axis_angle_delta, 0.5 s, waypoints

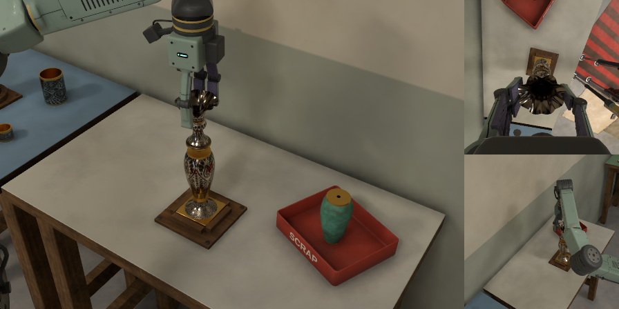R 685 -25 1058, 0 0 -100, -96 -26 0, 67. Base. Camera 58 -570 1604, 63 47 -62, 60 -80 0

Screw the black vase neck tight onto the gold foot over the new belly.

position: 0.0 0.0 -1.1; gripper: 5.8
base: 0.0 0.0 0.0
